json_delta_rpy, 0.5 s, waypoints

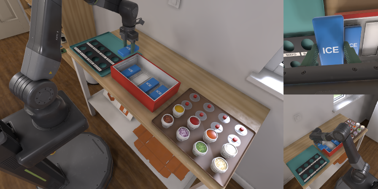R 596 67 131, -1 0 -100, 0 -100 0, 55. Base. Camera 55 -548 689, 48 42 -77, 72 -69 7

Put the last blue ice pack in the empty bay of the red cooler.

{"arm": {"position": {"x": -31.1, "y": -148.3, "z": 10.3}, "rotation": {"roll": -0.2, "pitch": 0.0, "yaw": 0.0}, "grip": 0.41}, "base": {"forward": -0.1, "left": -0.1, "turn_left": 0.0}}
